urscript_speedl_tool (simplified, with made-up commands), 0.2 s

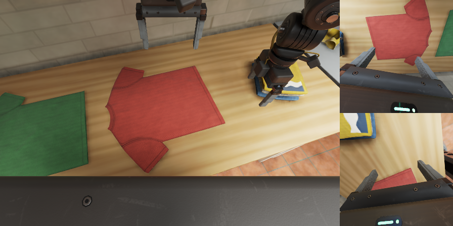R 300 435 344, 0 100 0, 7 0 -100, 110. L 2 252 340, 0 100 0, -100 0 -1, 110. Base. Head 0 60. Camera 577, 0 87 50, 100 0 0

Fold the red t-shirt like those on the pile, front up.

right: speedl(in_tool([-0.014, 0.003, 0.001, 0.00, 0.00, 0.00]), a=5)
right: rq_move(0)
left: speedl(in_tool([0.012, 0.009, 0.012, 0.00, 0.00, -0.15]), a=5)
left: rq_move(0)
set_base([0.000, 0.000, 0.00])
set_head([0.00, 0.00])
